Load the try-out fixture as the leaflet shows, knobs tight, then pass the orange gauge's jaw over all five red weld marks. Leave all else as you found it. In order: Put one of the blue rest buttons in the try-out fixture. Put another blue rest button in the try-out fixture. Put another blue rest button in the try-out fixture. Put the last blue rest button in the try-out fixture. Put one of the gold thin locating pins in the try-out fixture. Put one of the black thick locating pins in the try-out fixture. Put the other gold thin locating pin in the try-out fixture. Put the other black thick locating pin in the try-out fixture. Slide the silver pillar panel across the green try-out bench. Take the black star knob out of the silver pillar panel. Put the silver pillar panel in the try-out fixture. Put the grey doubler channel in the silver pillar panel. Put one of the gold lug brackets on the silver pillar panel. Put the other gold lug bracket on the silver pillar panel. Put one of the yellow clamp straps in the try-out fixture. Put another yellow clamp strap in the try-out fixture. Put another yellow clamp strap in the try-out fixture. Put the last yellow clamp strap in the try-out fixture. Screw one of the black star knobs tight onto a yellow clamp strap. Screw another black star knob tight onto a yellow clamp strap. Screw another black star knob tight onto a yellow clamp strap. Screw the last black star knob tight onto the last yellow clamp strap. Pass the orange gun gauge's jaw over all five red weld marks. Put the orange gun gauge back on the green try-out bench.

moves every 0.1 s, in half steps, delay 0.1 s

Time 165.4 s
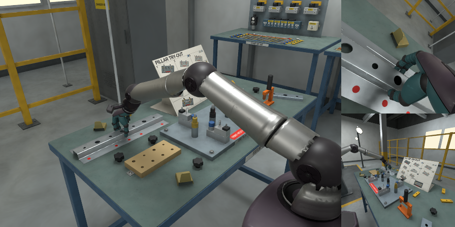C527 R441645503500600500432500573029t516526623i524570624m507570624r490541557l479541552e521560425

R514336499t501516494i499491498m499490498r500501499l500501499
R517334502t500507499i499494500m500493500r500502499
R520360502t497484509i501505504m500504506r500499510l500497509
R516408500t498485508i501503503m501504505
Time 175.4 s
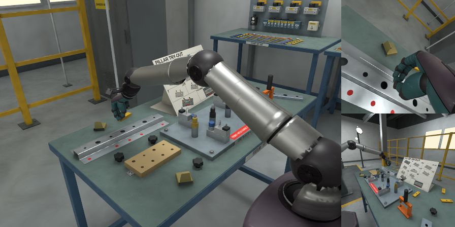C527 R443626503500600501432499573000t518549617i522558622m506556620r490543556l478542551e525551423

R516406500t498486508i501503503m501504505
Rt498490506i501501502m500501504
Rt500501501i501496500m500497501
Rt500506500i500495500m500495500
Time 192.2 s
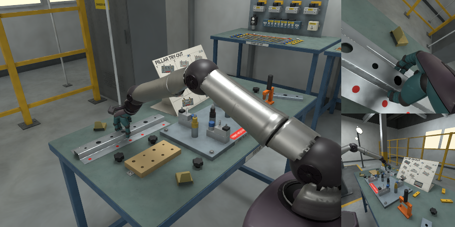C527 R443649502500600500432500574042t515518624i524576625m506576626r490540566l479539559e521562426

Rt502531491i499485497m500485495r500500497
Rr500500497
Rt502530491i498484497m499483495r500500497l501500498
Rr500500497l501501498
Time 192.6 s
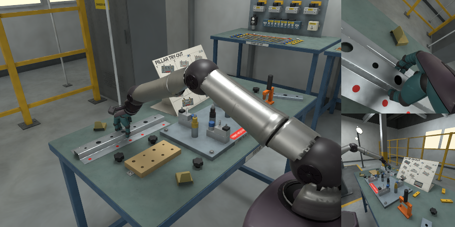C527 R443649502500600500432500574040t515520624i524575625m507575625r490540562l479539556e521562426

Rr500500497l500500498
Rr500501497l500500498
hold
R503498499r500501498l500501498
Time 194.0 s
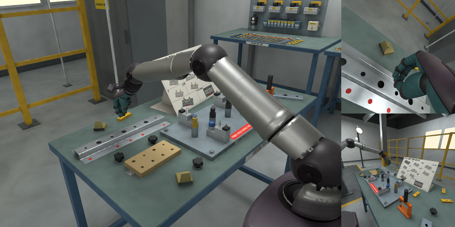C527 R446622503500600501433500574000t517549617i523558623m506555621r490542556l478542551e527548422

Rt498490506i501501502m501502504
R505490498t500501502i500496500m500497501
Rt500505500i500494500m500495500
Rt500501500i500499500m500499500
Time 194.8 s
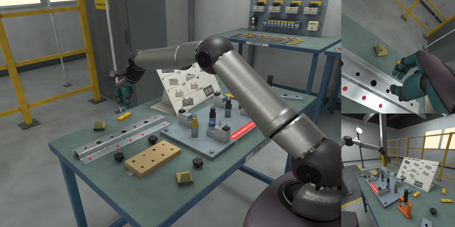C527 R448616503500600500432500574040t515519625i524575626m507573626r490540566l479539560e528546421

hold
hold
hold
hold
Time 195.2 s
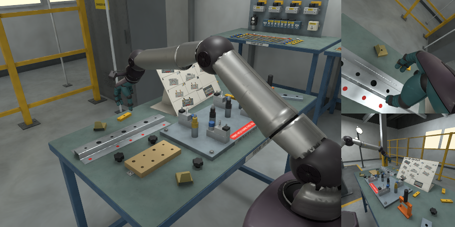C527 R448616503500600500432500574064t515507625i524586626m507586626r490540566l479539560e528546421

hold
R498522499
R495548497
R487586495
R482610495t500504500i500497500m500497500
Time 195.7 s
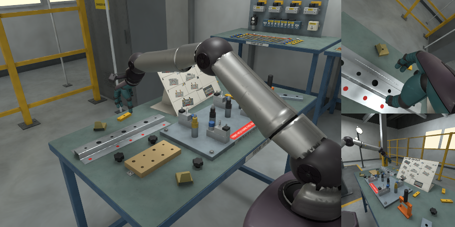C527 R447622503500600500432500574064t515507625i524586626m507586626r490540566l479539560e527548422

R481626494t500506500i500498500m500497499r500500499
R482628495t500503500i500497500r501500500
R489612496t500507500i500497500m500496500r500500499l500500499
R495588497t500504500i500496500m500496501r500500501l501500500
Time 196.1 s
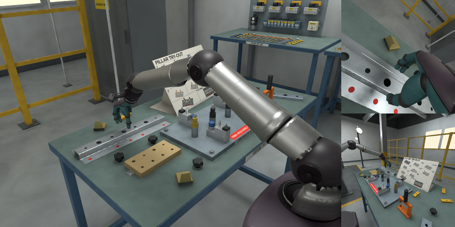C527 R444642502500600500432500574055t515512625i524583626m507582625r490540566l479539559e522557425

R500556500i500496500m500495501l500500501
R503532499t500504500i500495500m500495500l500500501
Ri500494500m500494500
Rt500504500i500494500m500494500
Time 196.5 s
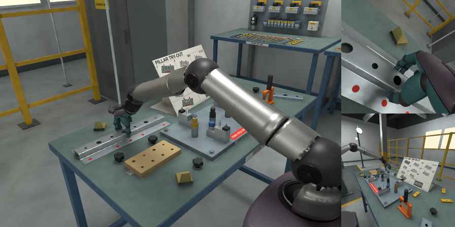C527 R443649502500600500432500574044t515517625i524577626m507576626r490540567l479539560e521561426

Rt500499500i500497500m500499500
Rt501511498i499494499m499494498r500500498l500500498
Rt502523494i499489497m499489496r500500497l501500497
Rt503532491i498484496m499484495r500500497
Rt502530491r500500497l501501497
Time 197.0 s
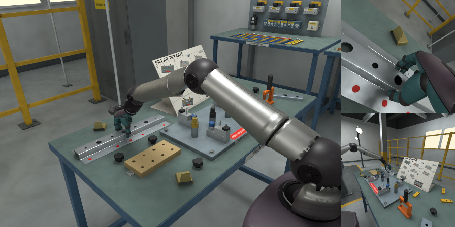C527 R443649502500600500432500574040t515520624i524575625m506575625r490540564l479539558e521561426

Rt502531491i498483496m500483494r500500497
Rr500500497l501500498
Rt503530491r500500497l500500498
hold
Rm499483495r500501497l500500498
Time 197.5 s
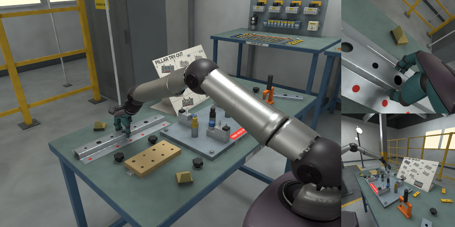C527 R443649502500600500432500574040t515520624i524575625m507575625r490540559l479540554e521561426

hold
R503496499r500501498l500501498
R503490499
R503466499
R504434500r499501499l500501499
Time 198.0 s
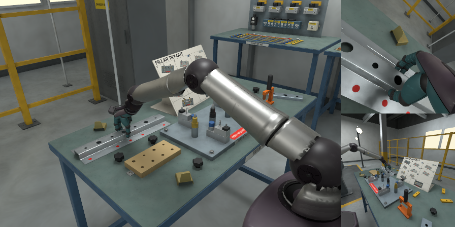C527 R444649502501600500432501574040t515520624i523575625m506575625r490541557l478541552e521561425

R506392501
R511356501
R522356501t502518494i499489498m500489497r500501499
R529360505i500492499m500493499
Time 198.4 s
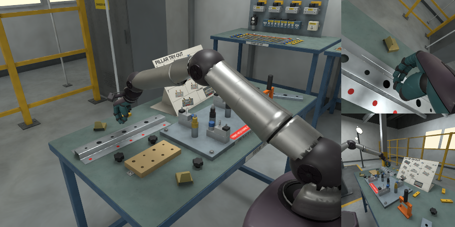C527 R445630502500600501432499574000t518549616i522559622m506557620r490542556l478541551e525552423

R531382506t497484508i502505503m501504505r500498510l501498509
R524424502t497486508i502503503m500504505
Rt498490506i501501502m500502504
R505490498t500501502i500497501m500497501l500500502
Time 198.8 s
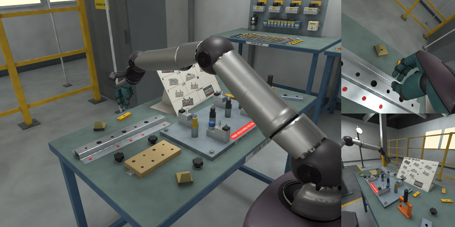C527 R448616503500600500433500574009t515536624i524561625m506559625r490540566l479539559e529545421

Rt500505500i500495500m500495500
R503498499t500502500i500499500m501500500
Rt500484500i500513500m500516500
Rt500473500i500522500m500523500
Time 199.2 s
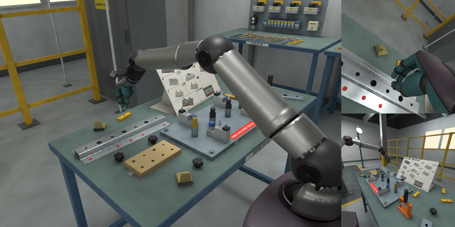C527 R449616503500600500432500574010t515536625i524561626m507560626r490540566l479539560e529545421

Rt500472500i500525500m500526500
Ri500517500
hold
hold
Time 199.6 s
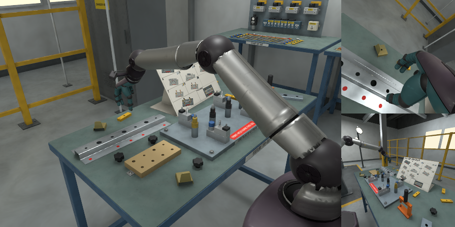C527 R449616503500600500432500574062t515509625i524586626m507585626r490540566l479539560e529545421

hold
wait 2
R499522497
R493548496
R487586495
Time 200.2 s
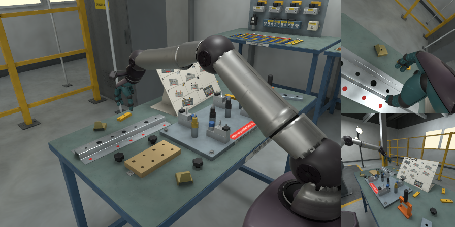C527 R448617503500600500432500574063t515508625i524586626m507586626r490540566l479539560e528546421

R482610495t500503500i500496500m500497500
R481626494500502500500t500505500i500498500l500500499
R482628495t500503500i500497500l501500500
R489612496t500507499i499497499m500496499r500500499l500500499
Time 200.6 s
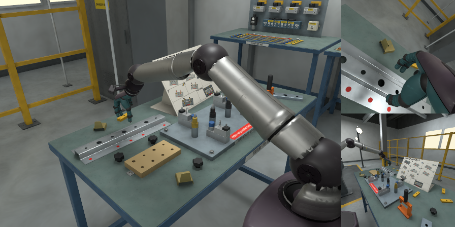C527 R445634502500600500433500574058t515511625i524584626m507583626r490540566l478539559e523555424

R495588497t500503500i500496500m500495500r501500500l501500500
R499556497t500504500i500495500m500495500
R501532498t500504500i500495500m500495500r500500501
Ri500495500m500495500
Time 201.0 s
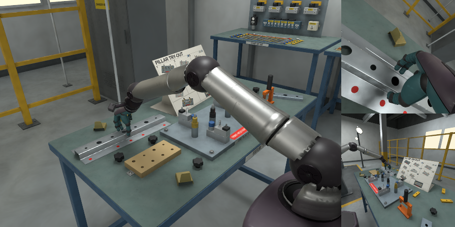C527 R444648502501600500433500574048t515515625i524579626m507578625r491540566l479539559e521560425

Rt500504500i500495500m500495500
R503502499t500499500i500495500m499500500
Rt501510498m499495498r500500499l500500499
Rt502523495i499490498m499490497r500500497l500500497
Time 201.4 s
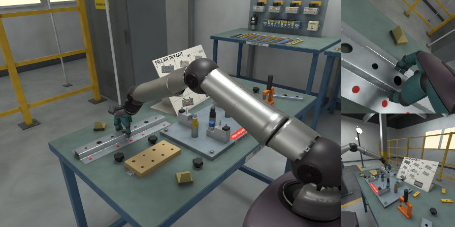C527 R444649502500600500433500574042t515518624i524575626m506575625r490540566l479539559e521561425

Rt503532491i498485496m500485495
Rr500500497l500500497
Rt502531491i499484496m500484495r500500497
Rr500500497l501501498
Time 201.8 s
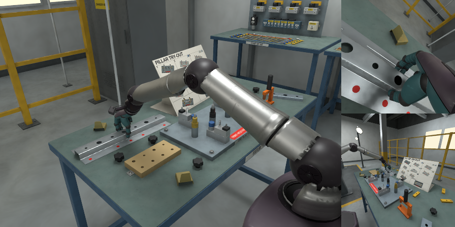C527 R444649502500600500433500574040t515520624i524574625m506575625r490540562l479539556e521561425

Rr500500497l501501498
hold
Rr500501497l500500498
hold
R503496499
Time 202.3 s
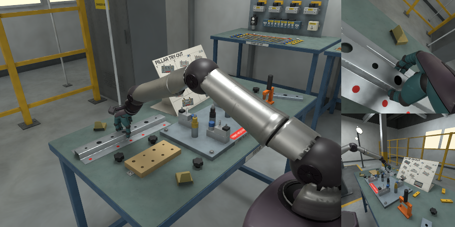C527 R444649502500600500433500574040t515520624i524574625m507575625r490541558l479540553e521561425

R503488499r500501498l500501499
R503466499
R504434500
R506390501r499501499l500501499
R512354502
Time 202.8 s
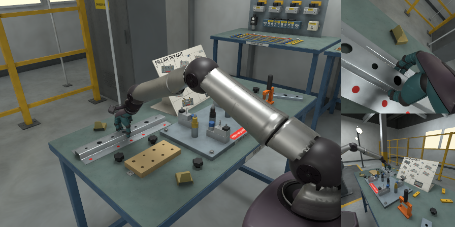C527 R444645502501600500433501574033t515524624i524571625m507571624r490542556l479541552e522557424

R522358501t502517494i499490498m499490498r499501499
R528362504t501507498i499493499m500493499
R529386505t498484508i501505503m500504505r500498510l501497509
R524426502t498485508i501504503m501504505
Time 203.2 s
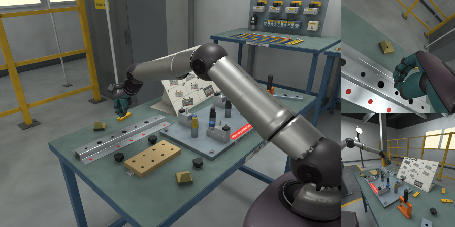C527 R447622503500600500433500574000t517549617i523558622m506556620r490542556l478542551e527547421

Rt498489506i501502502m500502504
Rt500500502i500498501m500497501
R503496499t500504500i500496500m500495500
R503498499t500505500i500496500m500495500
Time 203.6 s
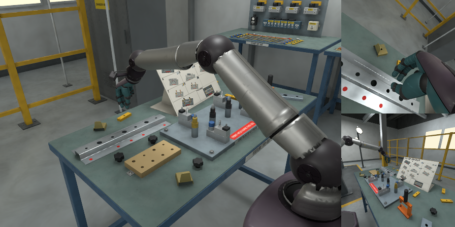C527 R449616503500600500433500574007t515537624i523560625m506558625r490540566l479539560e529545421

Rt500505500i500495500m500495500
Rt500486500i500509500m500513500
Rt500475500i500523500m500523500
Rt500471500m500528500
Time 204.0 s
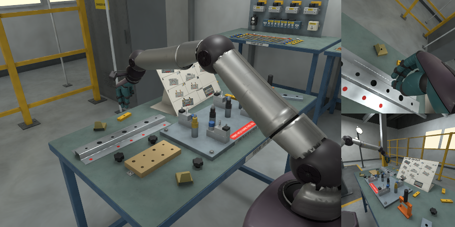C527 R449616503500600500433500574012t515534625i524562625m506561625r490540566l479539560e529545421

Rt500479500i500519500m500520500
hold
hold
hold
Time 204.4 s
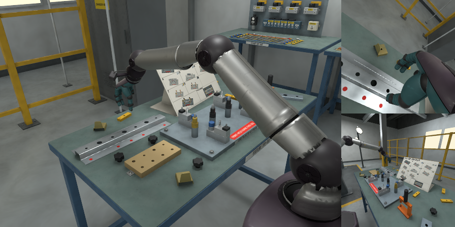C527 R449616503500600500433500574062t515509625i524585626m506586626r490540566l479539560e529545421

hold
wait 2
R499522497
R493548496
R487584495
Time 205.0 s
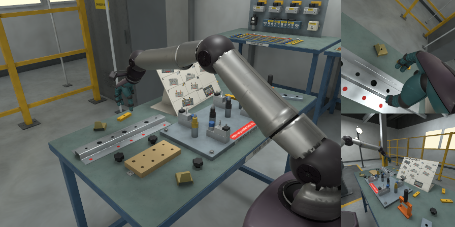C527 R449617503500600500433500574063t515508625i524586626m506586626r490540566l479539560e528546421

R482610495t500503500i500497500m500497500
R481626497t500506500i500498500l500500499
R482628495t500503500i500497500l500500499
R489610496501498503500t500507499i500496500m500496499r500500499
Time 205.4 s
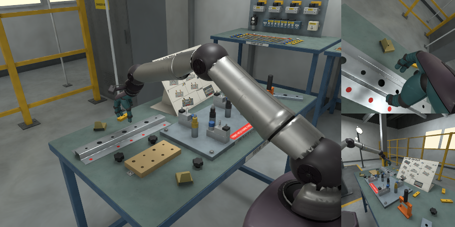C527 R446634502501600500433500574057t515511625i524584626m506584626r490540566l479539559e523554424

R495588497t500503500i500496500m500495500r500500501l500500501
R501558498t500504500i500495500m500495500r500500501l500500501
R503532499500500500500t500503500i500495500m500495500
Rt500504500i500495500m500495500
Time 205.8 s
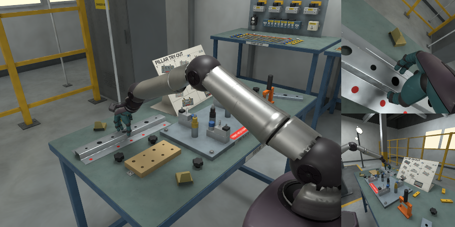C527 R444648502500600500432500574048t515516625i524579626m506578625r490540566l478539560e522560426

Rt500504500i500495500m500495500
Rt500499500i500499500m500499500
Rt501511498i499494499m500495498r500500498l501500498
Rt502523495i499489498m500489497r500500497l501500497
Rt502531491i499484496m499485495
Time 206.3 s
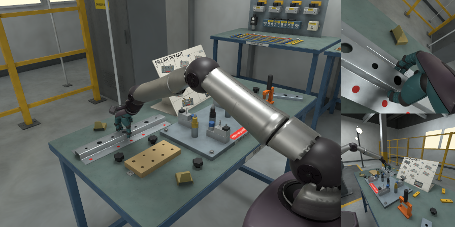C527 R444649502500600500433500574042t515519624i523575626m506575625r490540565l479539559e521560425

R503500499r500500497l501500497
Rt502531491i498483496m499484495r500500497
Rl501501498
Rr500500497l500500498
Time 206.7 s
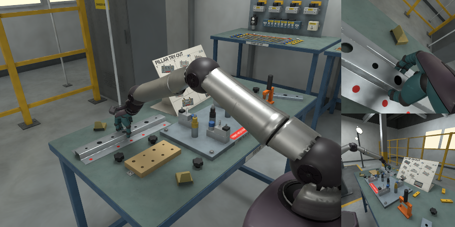C527 R444649502500600500433500574040t515520624i523575625m506575625r490540561l479540555e521561425

hold
Rt503531491r500501497l500500498
hold
R503496499
R503490499r500501498l500501499
R503466499
R504436500
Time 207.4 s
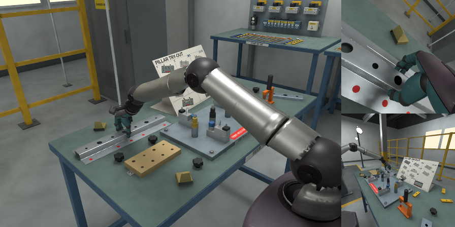C527 R444649502500600500433500574040t515520624i523575625m506575625r490541557l478540552e521560425

R508392502r500501499l500501499
R511356504
R522356501t502518494i500489498m500490498r500501499l500501499
R529360502i500493499m500493500
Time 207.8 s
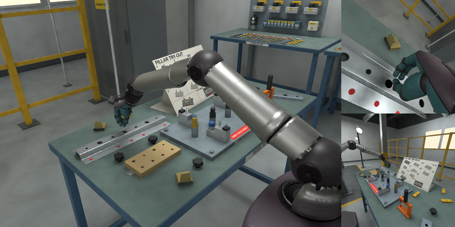C527 R445633502500600500433500574000t518548616i522559622m505559620r490542556l478541551e525551423

R530382503t497484508i502505503m501504505r500498510l501498509
R524422502t498486508i501503503m501503505
Rt498490505i501501502m501501503
Rt500502502i500497501m500497501
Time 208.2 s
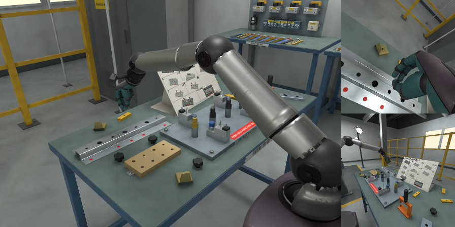C527 R449616503500600500433500574009t515537624i524562625m506560625r490540565l479539559e529545421

Rt500505500i500495500m500495500
Rt500505500i500495500m500495500
Rt500487500i500509500m500511500
Rt500476500i499518500m500520500
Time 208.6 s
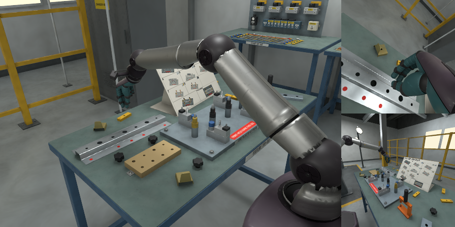C527 R449616503500600500433500574000t515541625i524557626m506555625r490540566l479539560e529544421

Rt500469500i500524500m500525500
Ri500520500m500519500
Rm500513500
Rm500506500
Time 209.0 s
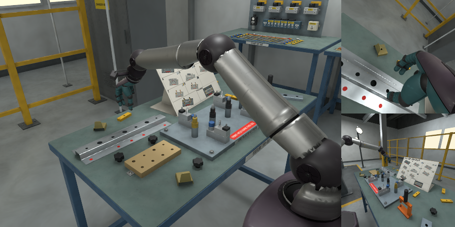C527 R449616503500600500433500574058t515510625i524583626m507582626r490540566l479539560e529544421

hold
hold
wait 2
R499522497
R493548496
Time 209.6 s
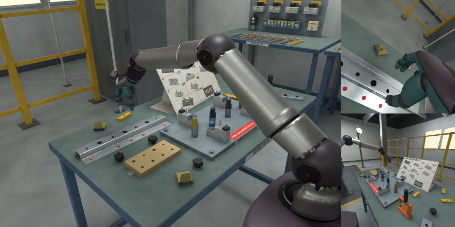C527 R449616503500600500433500574063t515507625i524586626m507586626r490540566l479539560e529545421

R487586495
R482610495t500503500i500497500m500497500
R481626494t500506500i500498500l500500499
R481628494t500503500i500498500l500499500
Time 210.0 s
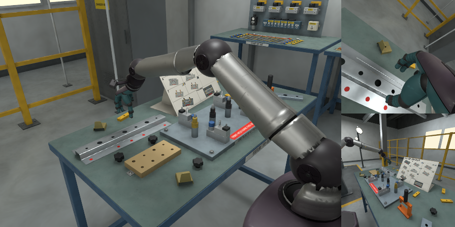C527 R447629502500600500433500574060t515509625i524584626m507585626r490540566l479539560e525551423

R487612495t500506499i500498499m500496499r500500499l500500499
R495590497t500503500i500496500m500495500r499500500l501500500
R498558499t500504500i500495500m500495500l501500500
R503532499t500504500i500495500m500495500r500500501
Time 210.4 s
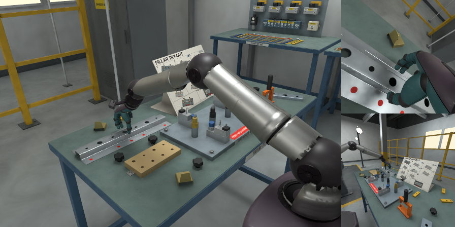C527 R445646502500600500433500574050t515515624i524581625m506580625r490540565l479539559e522559425

Ri500495500m500495500
R503504499t500504500i500495500m500495500
Rt500499500i500495500m499500500
Rt500506499i500497499m500497499r500500499
